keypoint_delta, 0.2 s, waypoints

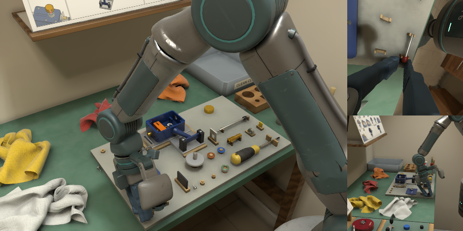R -67 665 477, 19 94 -28, 53 -34 -77, 16. Base. Camera 695, 0 60 80, 100 0 0

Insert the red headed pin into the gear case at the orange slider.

R501500501502498493494503504 B500500500
